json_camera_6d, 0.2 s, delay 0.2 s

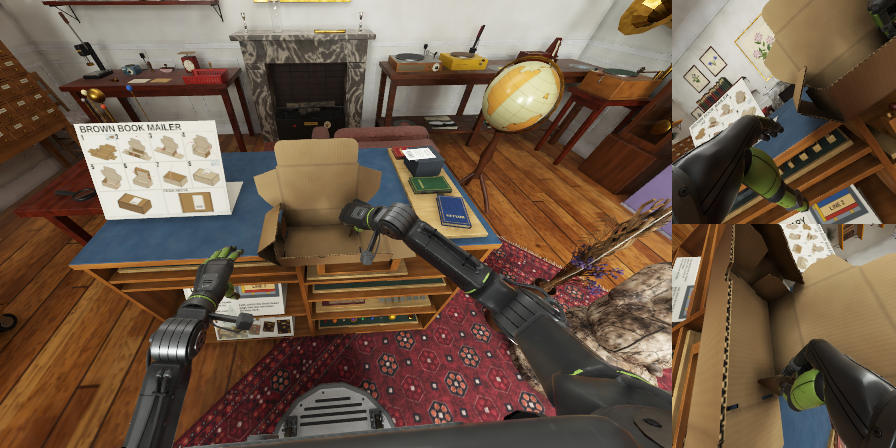R 51 7 692, 7 27 96, -85 -49 19, 0, tips 10 43 121, 16 53 126, 6 45 63, -10 43 56, -22 42 51. L -264 133 599, -3 19 98, 3 98 -18, 96, tips 16 12 123, 22 -105 124, 4 -106 125, -13 -107 122, -28 -104 103. Base. Head -4 47. Camera 1393, 0 -68 -73
{"right": {"position": [0.051, 0.007, 0.692], "rotation": [-0.518, 0.833, -0.193, -0.852, -0.486, 0.194], "gripper": 0.000, "thumb": [0.010, 0.043, 0.121], "index": [0.016, 0.053, 0.126], "middle": [0.006, 0.045, 0.063], "ring": [-0.010, 0.043, 0.056], "little": [-0.022, 0.042, 0.051]}, "left": {"position": [-0.264, 0.133, 0.599], "rotation": [0.999, -0.029, 0.033, 0.035, 0.982, -0.185], "gripper": 0.096, "thumb": [0.016, 0.012, 0.123], "index": [0.022, -0.105, 0.124], "middle": [0.004, -0.106, 0.125], "ring": [-0.013, -0.107, 0.122], "little": [-0.028, -0.104, 0.103]}, "base": [0.000, 0.000, 0.000], "head": [-0.069, 0.819]}

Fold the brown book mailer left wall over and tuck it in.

{"right": {"position": [0.052, 0.019, 0.703], "rotation": [-0.510, 0.834, -0.210, -0.856, -0.469, 0.216], "gripper": 0.000, "thumb": [0.020, 0.074, 0.103], "index": [0.025, 0.012, 0.099], "middle": [0.006, 0.045, 0.062], "ring": [-0.011, 0.043, 0.056], "little": [-0.021, 0.041, 0.052]}, "left": {"position": [-0.246, 0.099, 0.618], "rotation": [0.997, -0.057, 0.056, 0.076, 0.890, -0.450], "gripper": 0.096, "thumb": [0.016, 0.012, 0.123], "index": [0.021, -0.104, 0.124], "middle": [0.004, -0.106, 0.125], "ring": [-0.013, -0.106, 0.122], "little": [-0.028, -0.104, 0.103]}, "base": [0.000, 0.000, 0.000], "head": [-0.068, 0.819]}
